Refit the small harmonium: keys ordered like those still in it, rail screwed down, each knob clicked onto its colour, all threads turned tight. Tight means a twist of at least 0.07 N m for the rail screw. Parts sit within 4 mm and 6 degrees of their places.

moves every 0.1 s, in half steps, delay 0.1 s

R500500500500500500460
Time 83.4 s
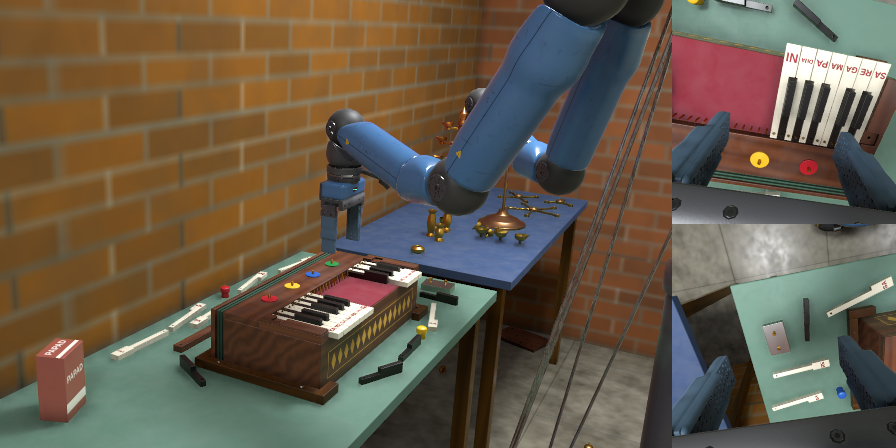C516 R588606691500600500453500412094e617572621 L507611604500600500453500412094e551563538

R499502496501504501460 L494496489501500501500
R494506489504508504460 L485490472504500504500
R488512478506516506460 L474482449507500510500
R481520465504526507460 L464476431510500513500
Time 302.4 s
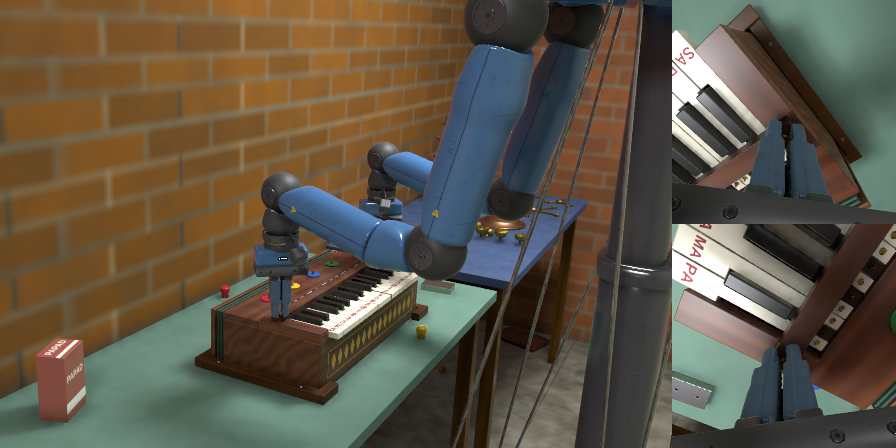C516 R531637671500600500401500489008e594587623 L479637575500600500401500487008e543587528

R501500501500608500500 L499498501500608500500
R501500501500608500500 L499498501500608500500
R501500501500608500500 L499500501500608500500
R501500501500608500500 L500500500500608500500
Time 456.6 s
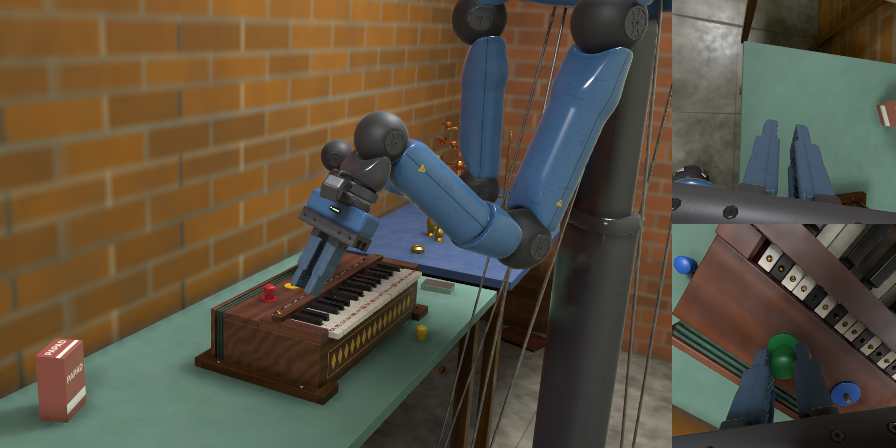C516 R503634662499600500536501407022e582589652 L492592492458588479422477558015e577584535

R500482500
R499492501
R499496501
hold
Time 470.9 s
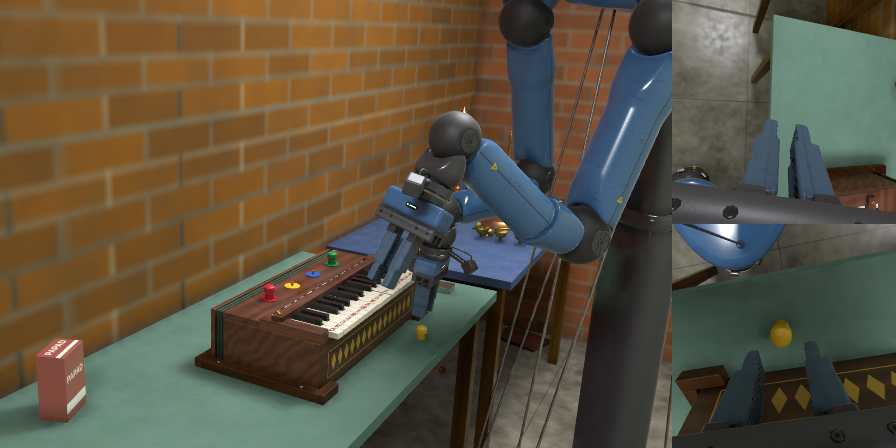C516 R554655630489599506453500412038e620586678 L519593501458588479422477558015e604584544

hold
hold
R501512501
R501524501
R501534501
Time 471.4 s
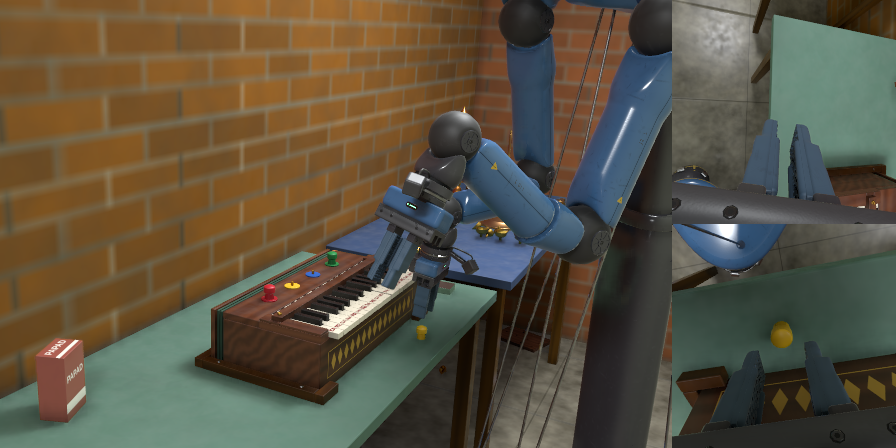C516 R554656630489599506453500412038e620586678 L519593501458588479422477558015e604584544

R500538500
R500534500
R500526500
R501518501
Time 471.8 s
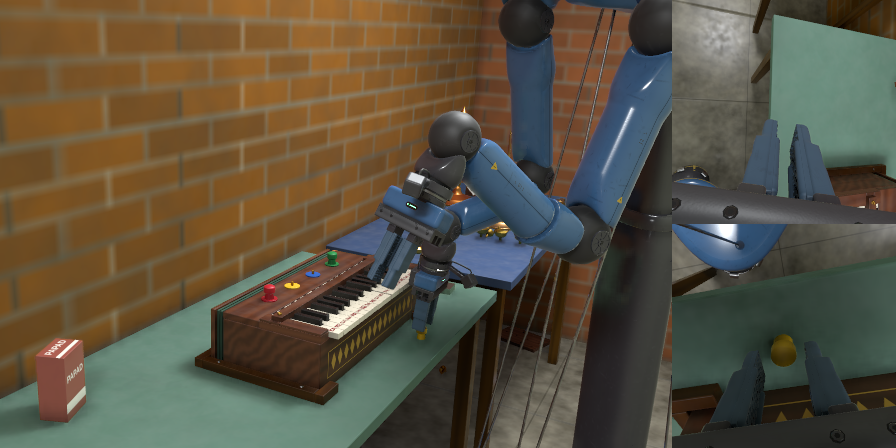C516 R554664630489599506453500412038e619587677 L519593501458588479422477558015e604584544

R500512500
hold
hold
hold
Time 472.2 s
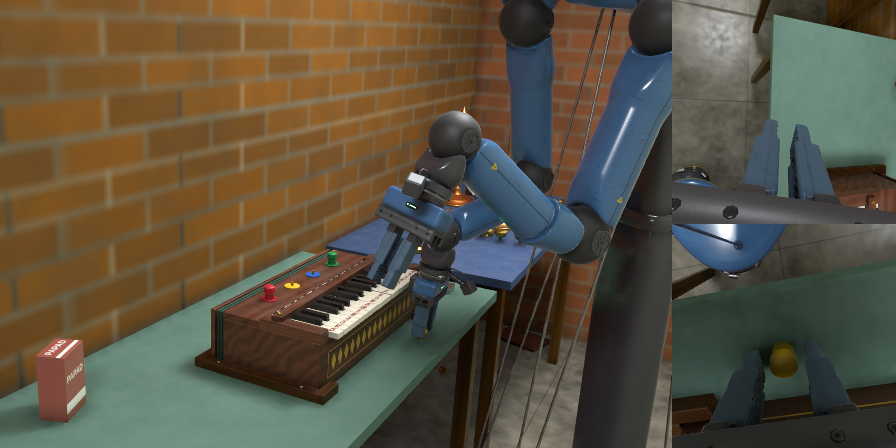C516 R554667630489599506453500412038e619587677 L519593501458588479422477558015e604584544

R501500501500502500462
hold
hold
hold
hold
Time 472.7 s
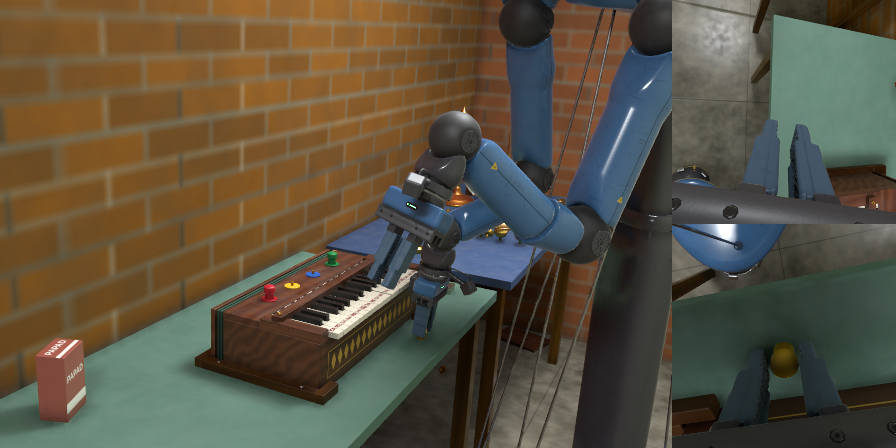C516 R554667630489599506452500412030e619587677 L519593501458588479422477558015e604584544

hold
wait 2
R500480500
R500456500
R497434500
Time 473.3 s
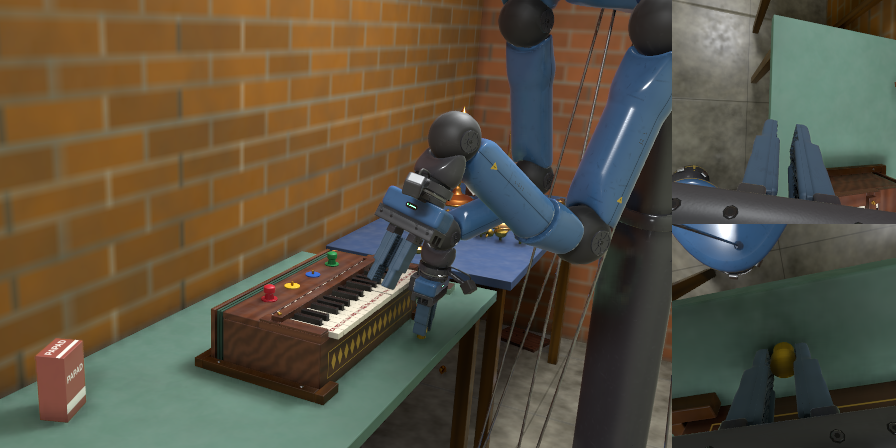C516 R554666630489599506453500412022e619587677 L519593501458588479422477558015e604584544

R494416500
R490404499
R484402499
R470408496501502499500
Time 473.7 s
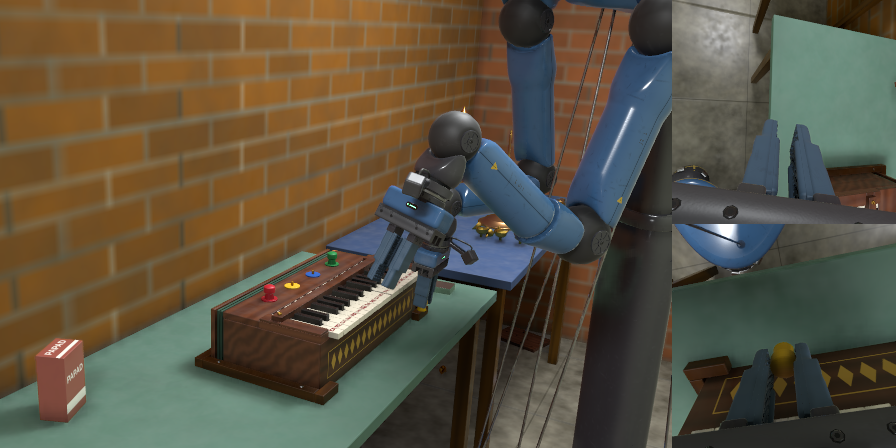C516 R553651630489599506453500412022e621586678 L519593501458588479422477558015e604584544

R452422495501504499500
R429446493501506499500
R409470490500506500500
R398484490500508500500
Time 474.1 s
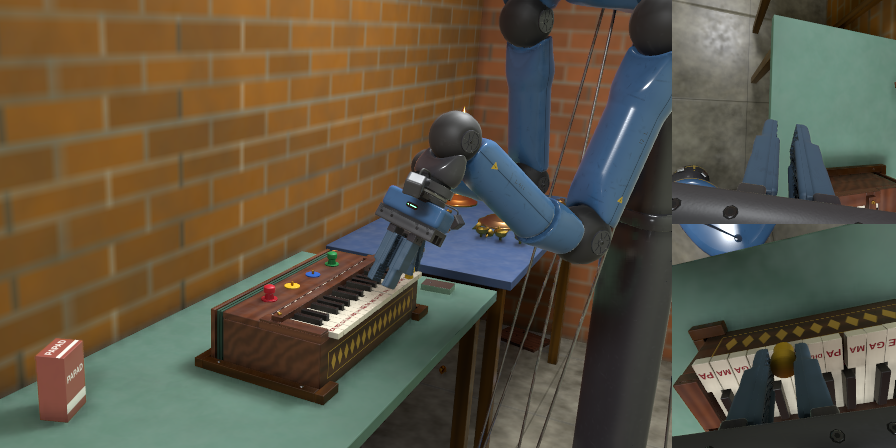C516 R543631629490599506450500413022e613589670 L519592501458588479422477558015e604584544

R394492489501508501500
R394496489501508501500
R394498489499508501500
R394498489499508501500
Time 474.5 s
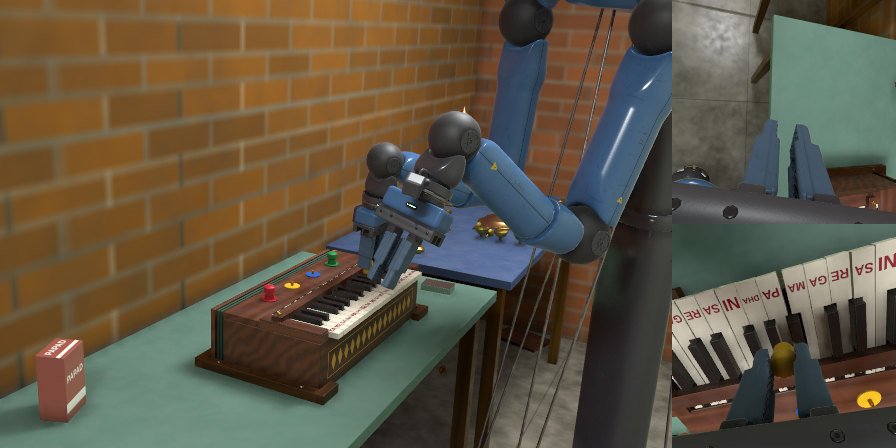C516 R519629627491599507445501416022e594589658 L519593501458588479422477558015e604584544

R395498487501508501500
R397498489501506501500
R401498490500506503500
R419502491499506501500
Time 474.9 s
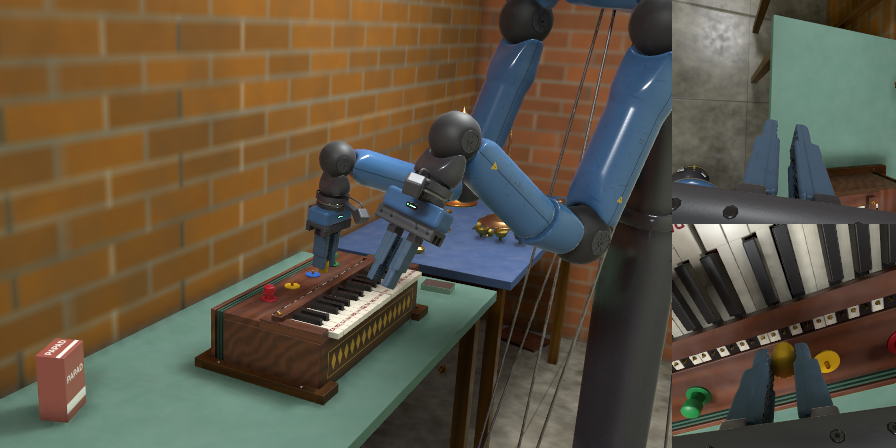C516 R495628624491599508440501420022e573584650 L519593501458588479422477558015e604584544

R443508492499504501500
R472510495
R493508499
R500504500
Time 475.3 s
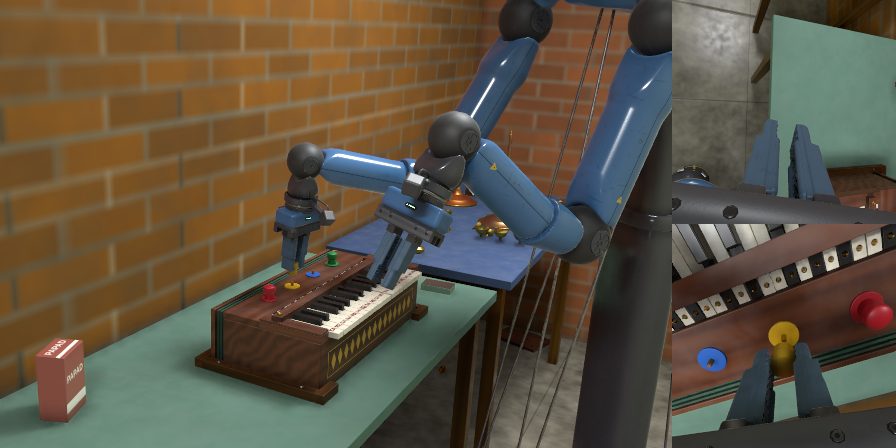C516 R482630623491599508438500422022e562579647 L519593501458588479422477558015e604584544

hold
R500500500
hold
R501502501
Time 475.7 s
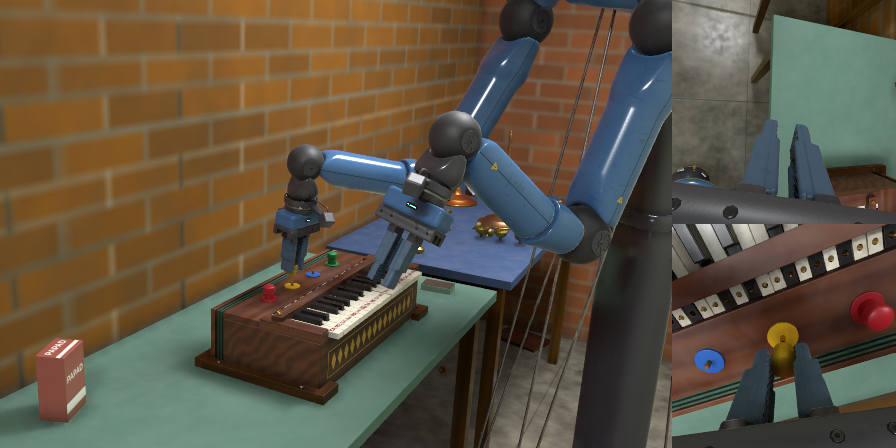C516 R482631623491599507438500422022e562579647 L519593501458588479422477558015e604584544

R503508500
R503512497
R503514497
R503514500
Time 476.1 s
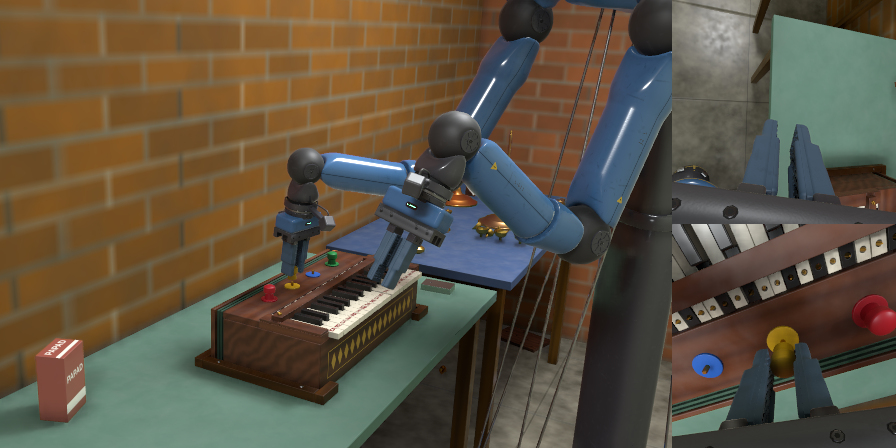C516 R482633623491599507438500422022e562579647 L519593501458588479422477558015e604584544

R501512501
R499510501
R500512500
R500510500
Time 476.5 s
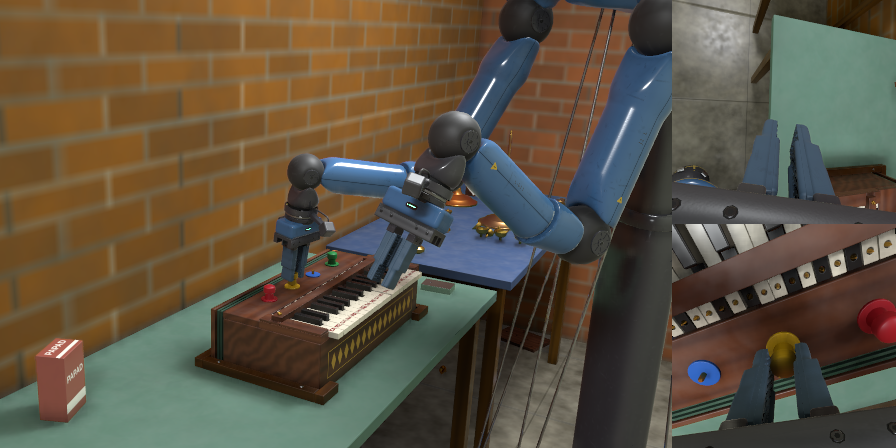C516 R482636623491599507438500422022e562579647 L519593501458588479422477558015e604584544

hold
hold
hold
R501514501
R500522503
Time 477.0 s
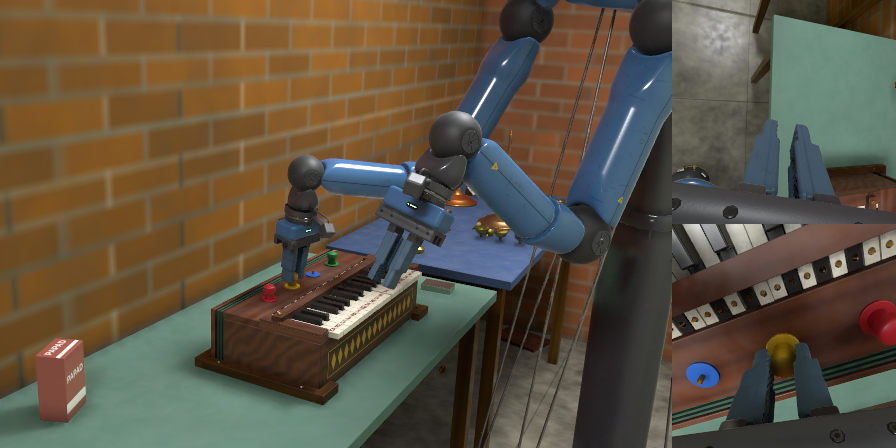C516 R482636623490599507438500422022e562579647 L519592501458588479422477558015e604584544

R500530503
R500536503
R500534503
hold
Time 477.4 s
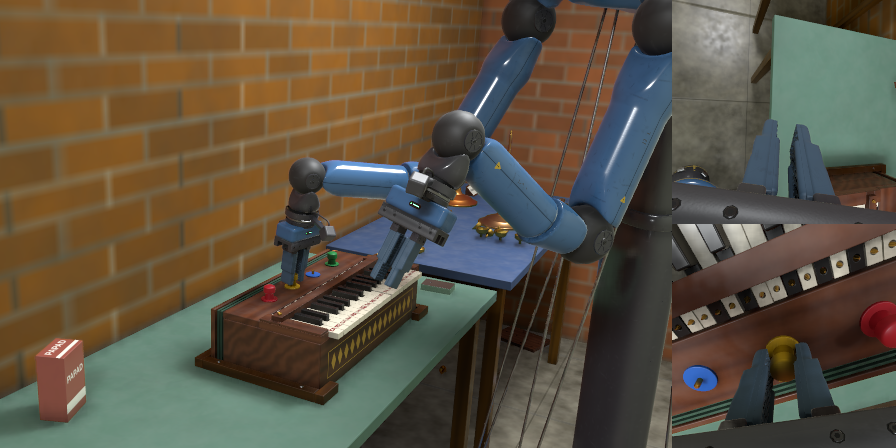C516 R482637623489599507438499422023e562579647 L520592501458588479422477558015e604583544

hold
hold
R501514501
R501506501
R501502501
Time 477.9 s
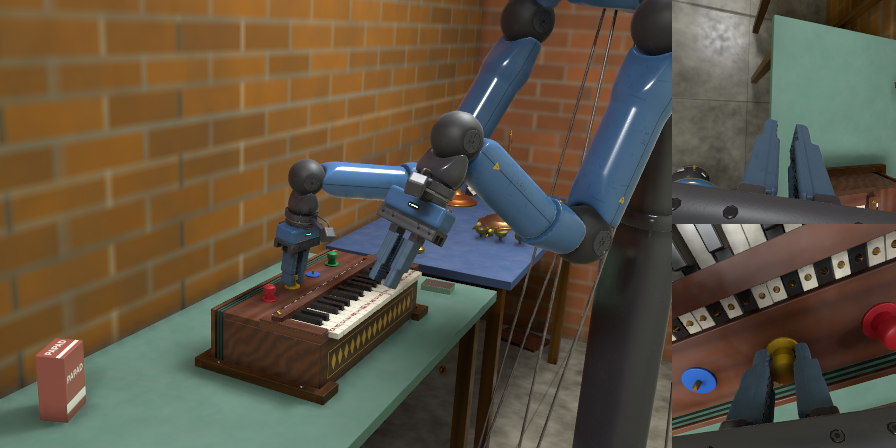C516 R482638623489599507438499422022e562579647 L520592501458588479422477558015e604584544

R501498501
hold
R500498500
R500498500
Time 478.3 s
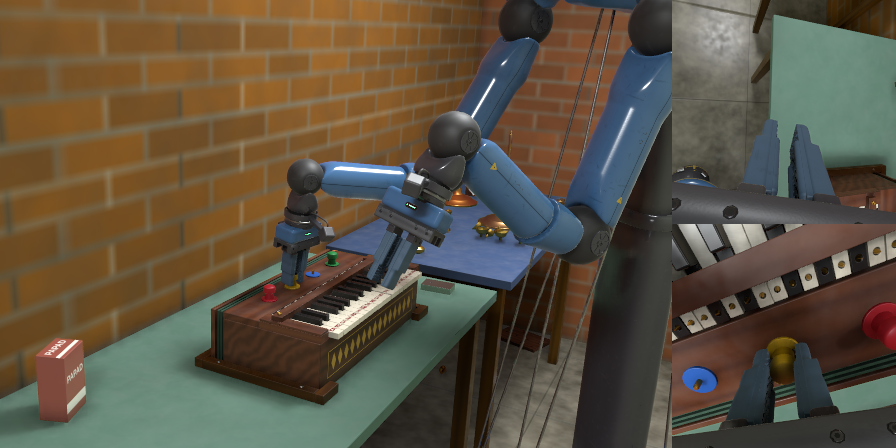C516 R482638623491599507438500422022e562579647 L519593501458588479422477558015e604584544

hold
hold
R500500500500500500510
R500500500500500500508
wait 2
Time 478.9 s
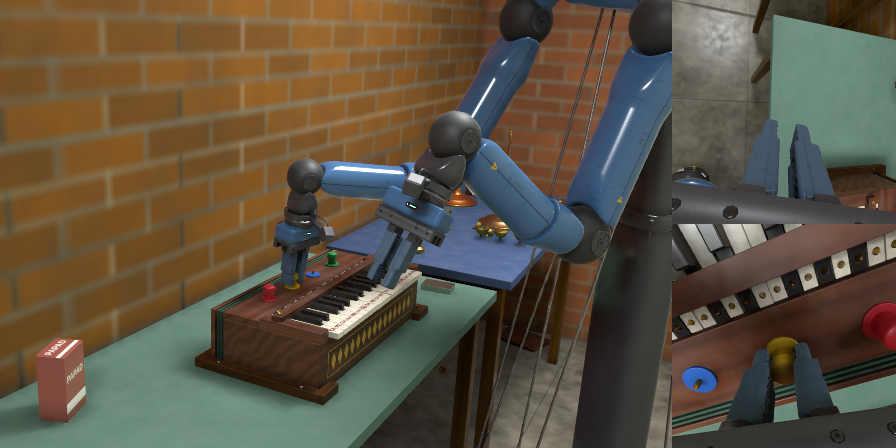C516 R482638623491599507438500422027e562579647 L519593501458588479422477558015e604584544

hold
hold
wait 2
R501490501
R501480501
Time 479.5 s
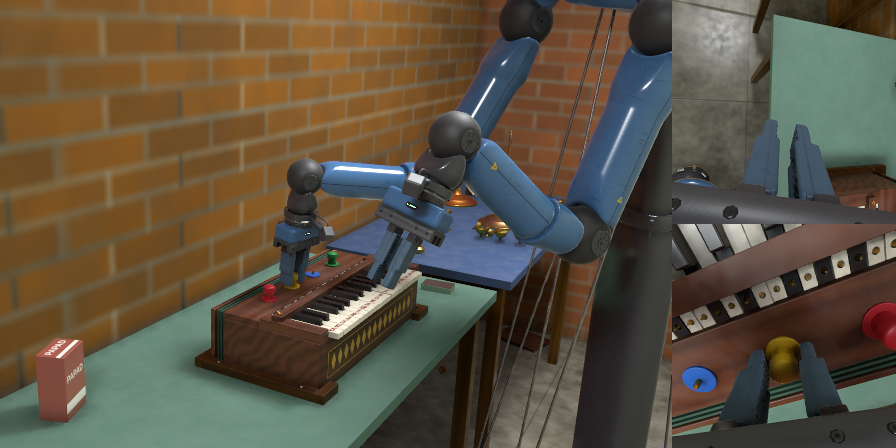C516 R482638623491599507438500422030e562579647 L519593501458588479422477558015e604584544

R500470500499500499500
R500466500499500496470
R501466499494500492500
R501470499491500489500
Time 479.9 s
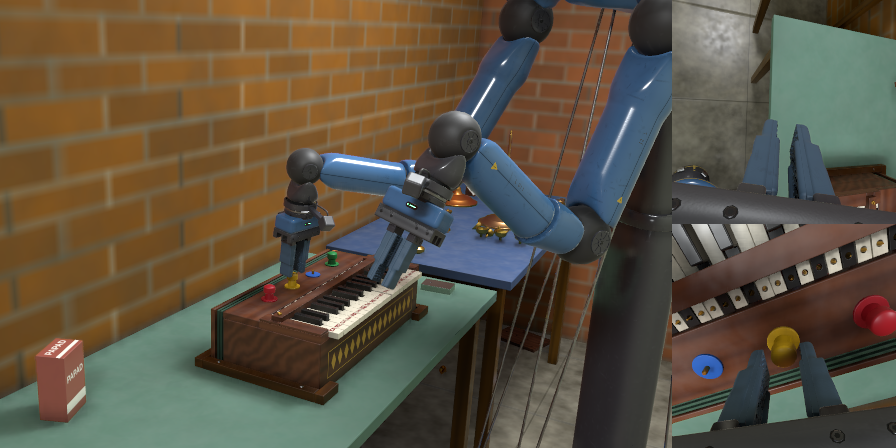C516 R482632623492599507438500422030e562579647 L519593501458588479422477558015e604584544

R500480500493500490500
R500492500494500492500
hold
R501502501
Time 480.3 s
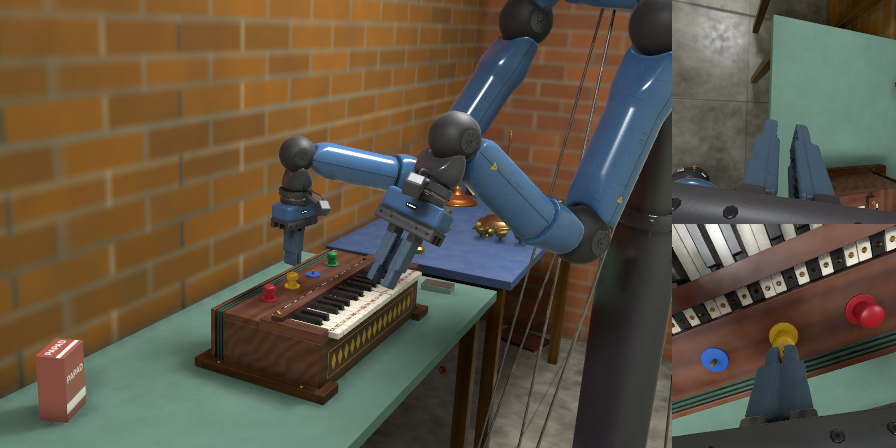C516 R482627623499600501438500422000e558577647 L519593501458588479422477558015e604584544

hold
hold
hold
R500508500499500499500
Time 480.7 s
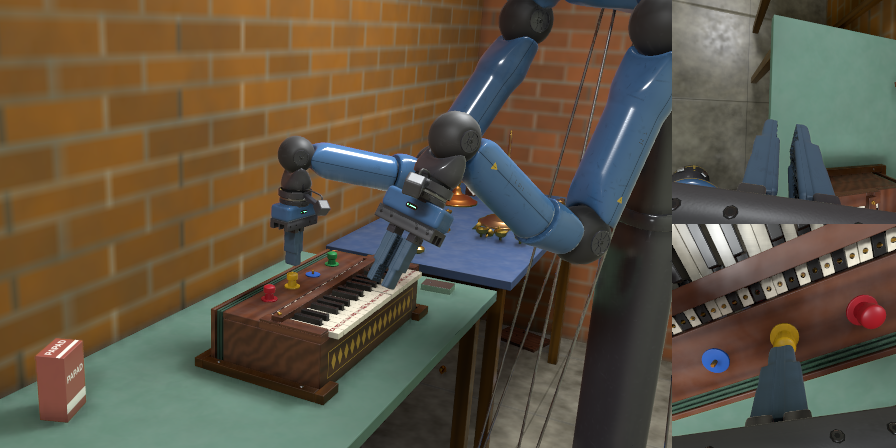C516 R482628623500600501438500422000e558577648 L519593501458588479422477558015e604584544

R500518500
R500518500
R501516499
R501512499
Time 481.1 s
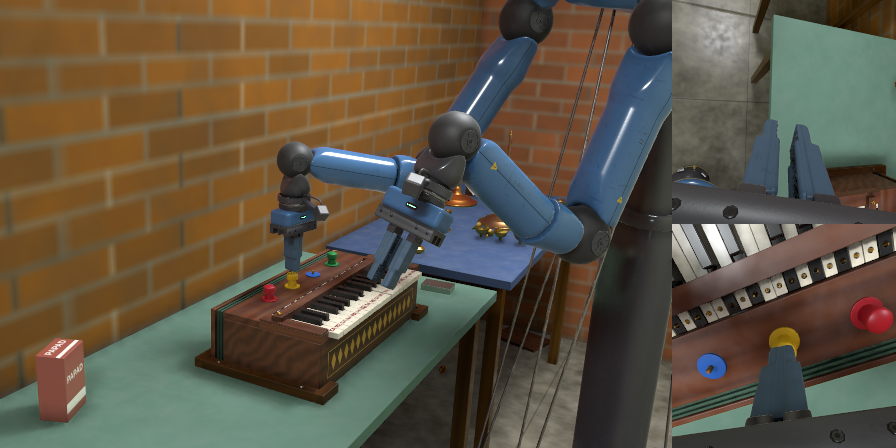C516 R482631623500600500438500422000e558577648 L519593501458588479422477558015e604584544

R500510500
hold
hold
hold
